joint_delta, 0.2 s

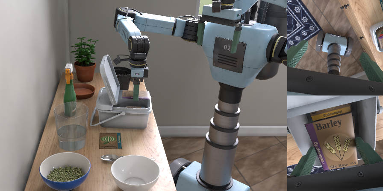R joints 102 51 -105 111 -85 83 -72, 420 -238 129, -1 0 -100, -77 -64 1, 81. L joints 131 21 -100 81 127 -101 61, 422 86 406, 0 0 -100, 0 -100 0, 110. Torso joints 238. Camera 1393 537 678, -73 -55 -41, -62 78 6

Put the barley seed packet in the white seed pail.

R474502490489476479484496
